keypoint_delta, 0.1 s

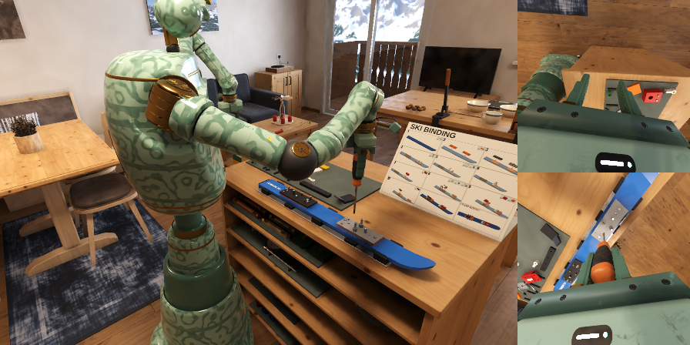R 276 411 832, 1 100 0, -3 0 -100, 29. L -153 470 1503, 0 100 0, 88 0 48, 50. Base. Camera 653, -2 44 90, 100 4 0

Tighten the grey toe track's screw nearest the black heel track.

R489504513481500489520500513 L500500500
